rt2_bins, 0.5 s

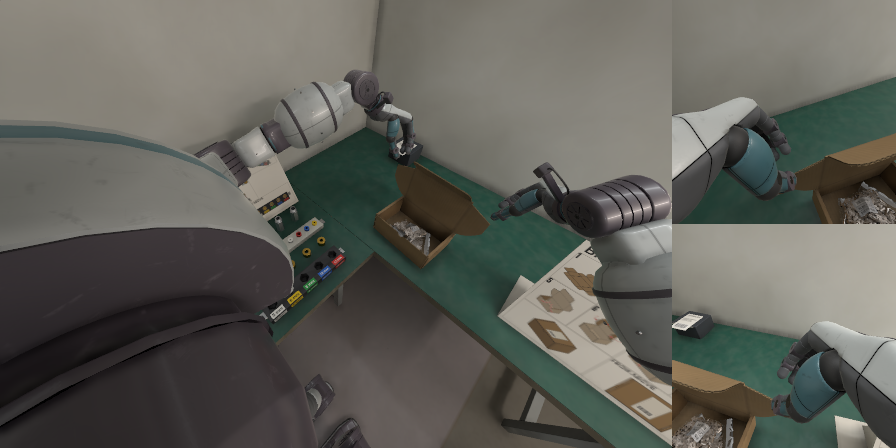R 710 55 1055, 1 42 -91, 100 -4 -1, 28, tips 21 33 154, 30 82 155, 6 83 155. L 723 411 1050, -4 -42 -91, -100 5 2, 28, tips 21 -34 153, 30 -82 155, 6 -82 154. Base. Camera 110 56 1514, 40 46 -80, 75 -66 0

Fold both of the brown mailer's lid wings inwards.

0 129 136 111 128 128 128 220 128 133 128 128 124 128 128 124 128 127 119 111 127 128 128 217 128 125 128 128 133 128 128 132 128 128 128 128
